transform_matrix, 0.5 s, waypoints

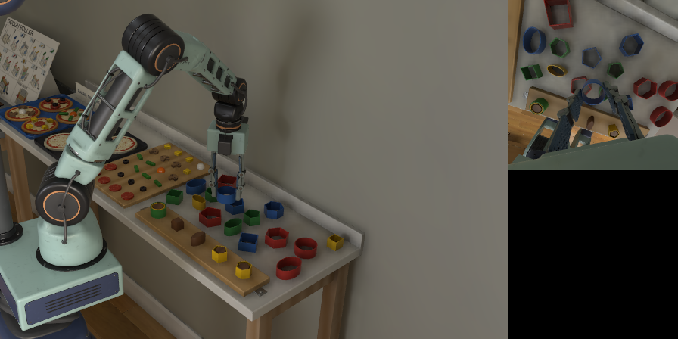R 471 68 102, 1 1 -100, 72 -69 0, 49. Base. Camera -331 -1152 968, 52 71 -48, 82 -57 5
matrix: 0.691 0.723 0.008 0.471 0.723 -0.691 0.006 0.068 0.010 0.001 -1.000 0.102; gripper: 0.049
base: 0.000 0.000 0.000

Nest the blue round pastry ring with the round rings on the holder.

matrix: 0.816 0.578 -0.005 0.349 0.578 -0.816 0.007 0.156 0.000 -0.008 -1.000 0.095; gripper: 0.043
